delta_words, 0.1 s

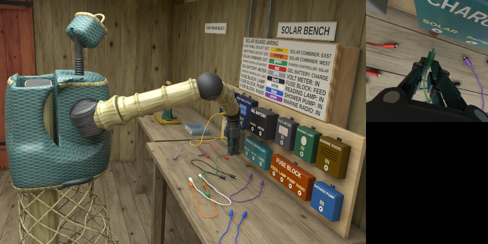R 315 634 1816, 10 99 -1, 29 -4 -96, 14. Base. Camera 726, 1 26 97, 100 -5 0

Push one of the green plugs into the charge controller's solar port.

R right 9 down 4 away 1 tipaway 0 close 14 B500500500
